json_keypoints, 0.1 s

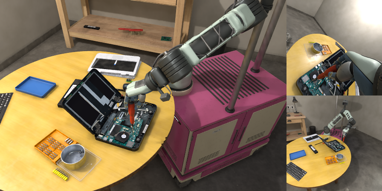R 695 312 956, 5 -11 -99, 86 -49 10, 2, tips 14 33 104, 16 62 108, 4 34 54, -8 32 49, -18 32 45. Camera 917 862 1523, -32 -68 -66, -91 42 0
{"arm": {"points": [688.8, 325.4, 1075.1, 685.4, 317.4, 954.9, 704.6, 306.3, 957.2], "thumb": [14.1, 33.0, 104.0], "index": [15.9, 62.2, 107.8], "middle": [4.3, 33.5, 53.8], "ring": [-8.1, 31.8, 49.4], "little": [-17.6, 32.0, 45.4]}}

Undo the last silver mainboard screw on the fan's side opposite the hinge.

{"arm": {"points": [690.1, 326.3, 1073.8, 687.0, 317.7, 953.7, 703.7, 306.9, 955.7], "thumb": [14.8, 44.8, 99.5], "index": [15.9, 49.7, 105.8], "middle": [4.8, 34.1, 54.3], "ring": [-8.3, 31.7, 49.7], "little": [-17.1, 32.0, 45.4]}}
